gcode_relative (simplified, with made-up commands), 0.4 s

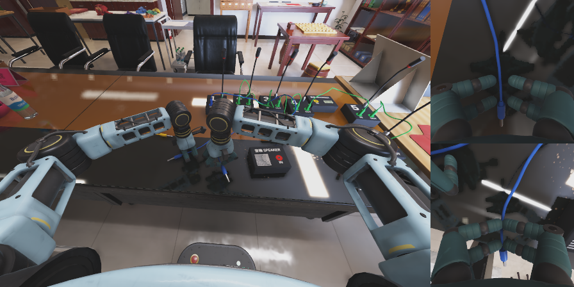R 421 11 54, 1 0 -100, 38 -93 0, 0, tips 19 -6 109, 19 6 109, -19 8 109, -19 -8 109. L 489 149 -3, 0 0 -100, -85 -52 0, 15, tips 19 16 109, 19 -16 109, -19 -16 109, -19 16 108. Base. Head 4 50. Camera 131 6 511, 64 4 -77, 7 -100 0

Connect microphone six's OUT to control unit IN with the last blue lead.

T1 G91 G1 X0.0 Y0.0 Z0.0 A0.0 B0.0 C0.0 S0.3
T2 G91 G1 X0.1 Y-0.3 Z-1.9 A0.0 B0.0 C0.0 S1.4
T2 M100 (thumb) 0.0 -8.8 0.2
T2 M100 (index) 0.0 8.3 0.1
T2 M100 (middle) 0.0 8.4 0.0
T2 M100 (ring) 0.0 -8.2 0.1
